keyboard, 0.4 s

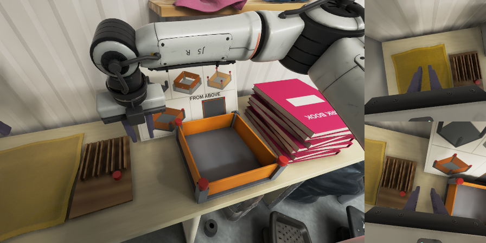R -115 316 291, -8 97 24, 94 0 33, 37. L -480 274 268, -7 97 24, 96 0 28, 20. Base. Head -15 42. Camera 438, 0 67 74, 100 0 0

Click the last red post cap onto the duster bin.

R> a61 f22 s53 e2
